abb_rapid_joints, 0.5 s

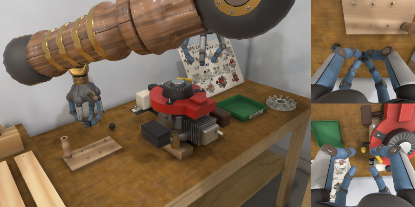R joints 40 105 -104 109 99 -73 16, 644 -146 1052, 0 -1 -100, 64 76 -1, 65, tips 0 -42 178, 42 0 179, 0 42 179, -42 0 179. L joints 40 73 -98 67 77 -76 -6, 803 318 823, 0 0 -100, -81 58 0, 20, tips 0 20 177, 20 0 177, 0 -19 176, -19 0 177. Torso joints 376. Base. Camera -173 508 1373, 79 -41 -45, -48 -88 -4
T_ROB_R: MoveAbsJ [39.9,104.5,-103.8,109.3,99.2,-72.7,16.4], vmax, fine, tool0;
T_ROB_R: g_MoveTo 64.8;
T_ROB_R: Set_thumb [0.0,-42.0,178.4];
T_ROB_R: Set_index [41.8,-0.2,178.7];
T_ROB_R: Set_middle [0.0,42.4,178.7];
T_ROB_R: Set_ring [-42.0,0.2,179.0];
T_ROB_L: MoveAbsJ [40.1,72.9,-97.9,67.5,76.9,-76.1,-5.6], vmax, fine, tool0;
T_ROB_L: g_MoveTo 19.8;
T_ROB_L: Set_thumb [0.0,20.2,176.8];
T_ROB_L: Set_index [19.9,0.2,177.0];
T_ROB_L: Set_middle [-0.1,-19.2,176.3];
T_ROB_L: Set_ring [-19.4,0.4,176.7];
Set_torso [376.2];
Set_base [0.0,0.0,0.0];

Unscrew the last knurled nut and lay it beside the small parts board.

T_ROB_R: MoveAbsJ [27.1,103.9,-103.5,107.7,99.3,-73.1,27.8], vmax, fine, tool0;
T_ROB_R: g_MoveTo 64.5;
T_ROB_R: Set_thumb [0.0,-42.1,178.4];
T_ROB_R: Set_index [42.0,-0.2,178.7];
T_ROB_R: Set_middle [0.0,41.9,178.8];
T_ROB_R: Set_ring [-42.1,0.2,179.0];
T_ROB_L: MoveAbsJ [38.5,70.5,-99.1,63.1,75.7,-73.3,-9.1], vmax, fine, tool0;
T_ROB_L: g_MoveTo 5.3;
T_ROB_L: Set_thumb [0.0,4.2,166.8];
T_ROB_L: Set_index [-3.1,-0.8,163.0];
T_ROB_L: Set_middle [0.9,-0.2,165.3];
T_ROB_L: Set_ring [1.6,4.4,163.7];
Set_base [0.2,-0.1,0.0];
